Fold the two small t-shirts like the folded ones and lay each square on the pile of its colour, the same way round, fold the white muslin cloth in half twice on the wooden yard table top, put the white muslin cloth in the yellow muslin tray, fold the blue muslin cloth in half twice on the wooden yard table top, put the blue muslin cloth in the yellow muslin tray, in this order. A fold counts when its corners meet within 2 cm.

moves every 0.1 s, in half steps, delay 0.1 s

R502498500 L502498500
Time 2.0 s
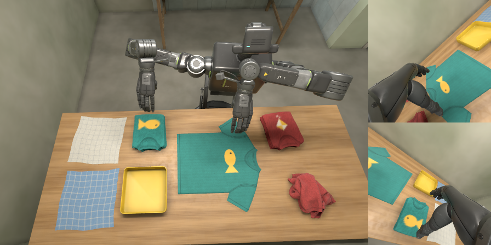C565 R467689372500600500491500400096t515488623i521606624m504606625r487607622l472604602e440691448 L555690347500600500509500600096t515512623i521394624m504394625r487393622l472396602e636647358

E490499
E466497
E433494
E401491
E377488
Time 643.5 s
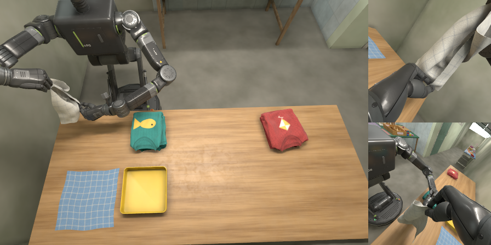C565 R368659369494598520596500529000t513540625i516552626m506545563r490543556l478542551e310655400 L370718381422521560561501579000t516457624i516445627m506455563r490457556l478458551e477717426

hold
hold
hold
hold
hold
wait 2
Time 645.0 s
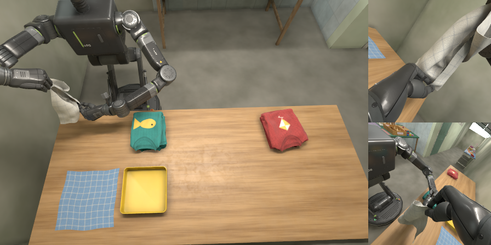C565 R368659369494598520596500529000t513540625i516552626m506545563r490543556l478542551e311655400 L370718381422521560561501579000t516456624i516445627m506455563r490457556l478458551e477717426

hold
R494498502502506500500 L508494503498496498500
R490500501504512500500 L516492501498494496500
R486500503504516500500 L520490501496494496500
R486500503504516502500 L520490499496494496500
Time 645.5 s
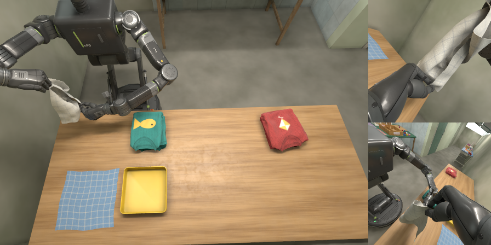C565 R366659369495597523597500524000t513540625i516552626m506545563r490543556l478542551e309655400 L372718380421523557559500581000t516457624i516445627m506455563r490457556l478458551e479716427

R486502501506516502500 L520486499496494496500
R486504501506518500500 L522486500498494496500
R486504501506518500500 L522484502498494496500
R484502501506518500500 L522484500496492494500
R482504501506520500500 L522482500496492494500
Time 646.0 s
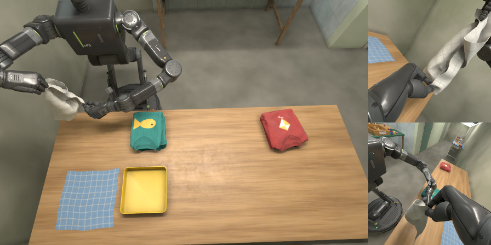C565 R363660369497596528600500508000t513540625i516552626m506545563r490543556l478542551e303658400 L378715380419527552554500584000t516456624i516445627m506455563r490457556l478458551e485712430

R480506501508522501500 L522480500496490494500
R480508501508522499500 L522478500495490492500
R480508501508524499500 L522476498495490492500
R478510500510524499500 L522472498497490492500
R478510500510526499500 L522470500497490490500
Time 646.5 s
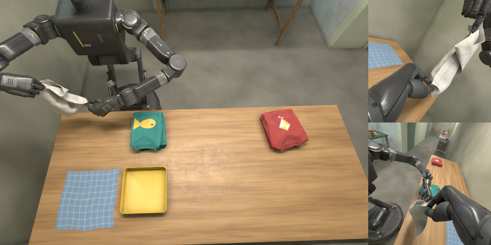C565 R358662369504594535599500488000t513540625i516552626m506545563r490543556l478542551e294661402 L384710378417535543546500589000t516456624i516445627m506455563r490457556l478458551e491705432

R476512500510526497500e459512515 L520468497495488490500e524452508
R474512500510528497500 L518466497495488490500
R472514500512528497500 L518462497495488488500
R470518500512530497500 L516458495495486488500
R466522500512530495500 L517452493495484486500
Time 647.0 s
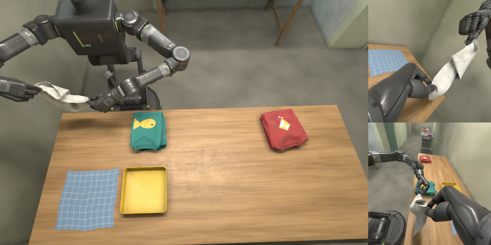C565 R352666369516589542593500464000t513540625i516552626m506545563r490543556l478542551e283666406 L389702377417545532536500593000t516457624i516445627m506455563r490457556l478458551e497694434

R464524501513530493500 L517448493495484486500
R464526501513530493500 L514444495495484486500
R466528502511530493500 L512444495495484484500
R472528500511528491500 L510442495497486484500
R476528500513528491500 L508444495497486486500
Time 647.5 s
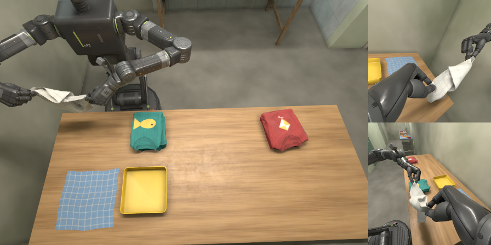C565 R344673368534583545580500439000t513540625i517552626m506545563r490543556l478542551e270673414 L393688374420557518522500598000t516456624i516445627m506455563r490457556l478458551e499680436

R482528501513528489500 L506448496497488488500e492452495
R490528503511526489500 L502450498497488488500
R496528504509524489500 L500454500499490488500
R500526504509524489500 L498460500499490490500
R502526502509524489500e474514532 L498462500499490490500
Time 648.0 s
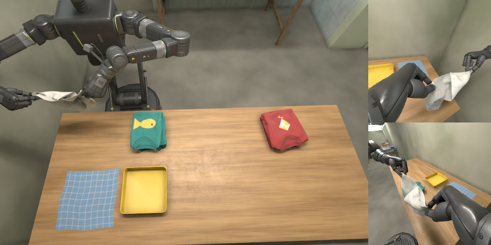C565 R341681368553574542563500422000t513539625i517552626m506545563r490543556l478542551e260680423 L394676372425566508511500599000t516456624i516445627m506455563r490457556l478458551e497669434

R504526502509522489500e476510530 L496464502499492492500
R508526505509520487500 L494464502499492492500
R510526505507518486500 L494466502501492492500
R510522505505516488500 L494468502501494492500
R510524503507516488500 L494472502498494494500
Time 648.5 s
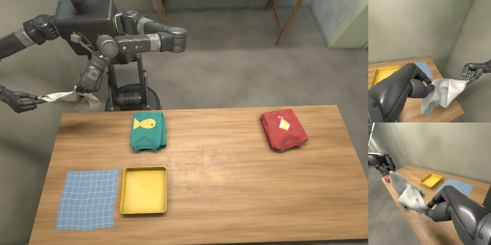C565 R343688368568564537548500412000t513539625i517551626m506545563r490543556l478542551e254684430 L393668372431572502503500600000t517456624i516444627m506455563r490457556l478458551e493661432

R514522503507516488500 L492474501498494494500
R514522505505514488500 L492474501500494496500
R516520505503514490500 L492478501500496496500
R516520505505514490500 L492478503500496496500
R516518503505512490500 L492478503500496496500
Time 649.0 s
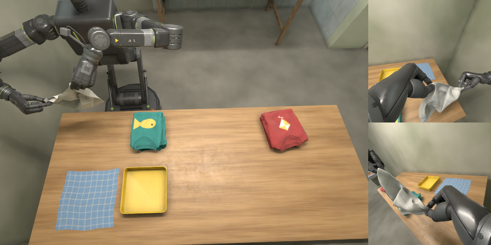C565 R347694368578555530535500406000t513539625i517551626m506545563r490543556l478542551e252687435 L390662371434575499498500600000t517456624i516444627m506455563r490457556l478458551e489655430

R516516503503510490500 L494480502498496496500
R510510505500506494500 L496486502
R504502504
hold
hold
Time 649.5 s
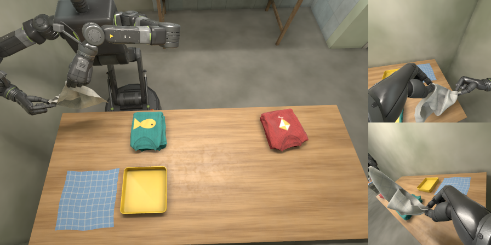C565 R349697369583550526530500405000t513539625i517551626m506545563r490543556l478542551e251689437 L389659371436577497496500600000t517456624i516445627m506455563r490457556l478458551e486652429

hold
hold
R504496502 L504498504
R506496502
hold
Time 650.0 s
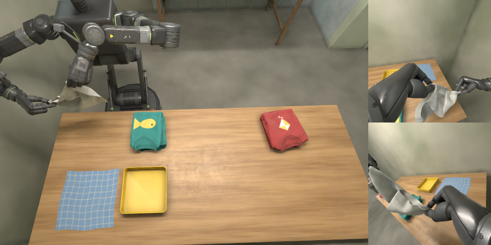C565 R349697369583550526530500405000t513539625i517551626m506545563r490543556l478542551e251689437 L389659371436577497496500600000t517456624i516445627m506455563r490457556l478458551e487652429

hold
hold
hold
hold
hold
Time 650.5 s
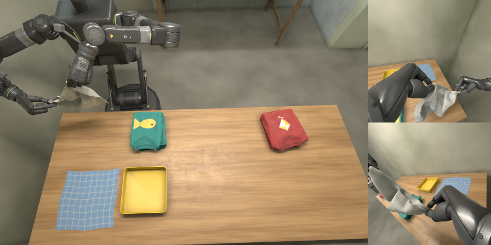C565 R350697369583550526530500405000t513539625i517551626m506545563r490543556l478542551e251689437 L389659371436577497496500600000t517456624i516445627m506455563r490457556l478458551e487652429

hold
hold
hold
hold
R514506503502504494500
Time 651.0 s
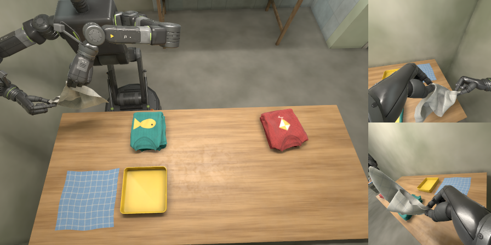C565 R350697369583550526530500405000t513539625i517551626m506545563r490543556l478542551e251689437 L389659371436577497496500600000t517456624i516445627m506455563r490457556l478458551e487652429

R530518504503506490500
R546532505505508484500
R556536504505510480500 L502498502
R550532506505510482500
R538522507503508486500
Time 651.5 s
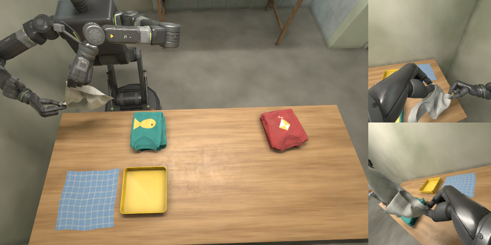C565 R360703369590538522524500403000t513539625i517551626m506545563r490543556l478542551e253692435 L389659371436577497496500600000t517456624i516445627m506455563r490457556l478458551e487652429

R520510505501504492500
hold
hold
R500498502
hold
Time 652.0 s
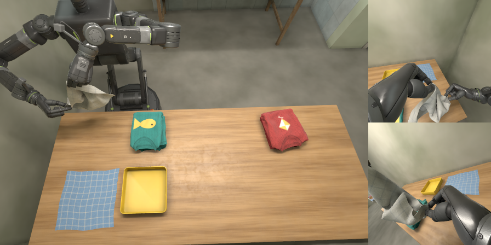C565 R363705369592533520521500402000t513539625i517551626m506545563r490543556l478542551e254695434 L389659371436577497496500600000t517456624i516445627m506455563r490457556l478458551e487652429

hold
R500500502
R500500500
Re500492498
hold
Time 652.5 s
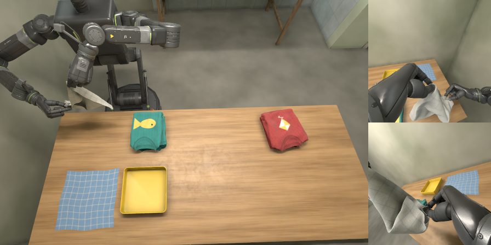C565 R363706369592534520521500402000t513539625i517551626m506545563r490543556l478542551e254695434 L389659371436577497496500600000t517456624i516445627m506455563r490457556l478458551e487652429

hold
hold
hold
Rt504524490i504477489m500500501r500500501l500500501
Rt503513495i502490495m500499506r500499502l501498503
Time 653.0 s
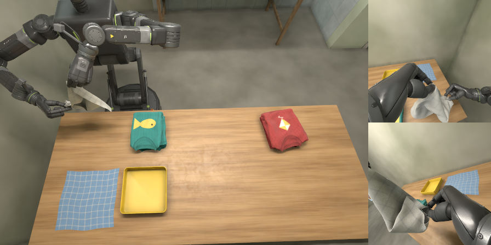C565 R363706369592534520521500402000t513539625i517551626m506545563r490543556l478542551e254694433 L389659371436577497496500600000t517456624i516445627m506455563r490457556l478458551e487652429

Rt502501498i500502499m500499509r500498505l501497505
Rt502498499i499504500m500501507r500498508l500499504
Ri499504500m500500506l500499503
Rt502497500i499504500r500500504
Rt500497500i499504500m500500502r500500502l501500502
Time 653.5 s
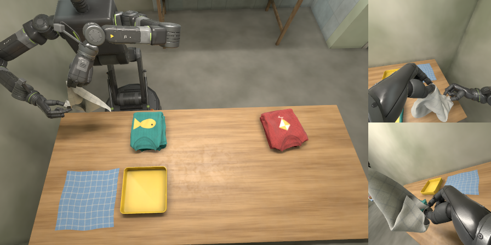C565 R363706369592534520521500402000t515538624i516556625m506544573r490540564l478539557e254694433 L389659371436577497496500600000t517456624i516445627m506455563r490457556l478458551e487652429

Ri500502500m500500501l501500502
Rt499495500i499505500
Rl500500502
hold
hold
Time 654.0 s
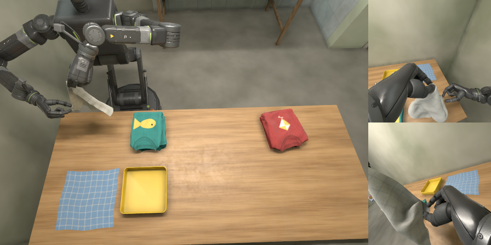C565 R363706369592534520521500402006t515532624i515562625m506544575r490540566l479539559e254694433 L389659371436577497496500600000t517456624i516445627m506455563r490457556l478458551e487652429

Rt501496500i500504500
hold
hold
hold
Rt500496500i500504500
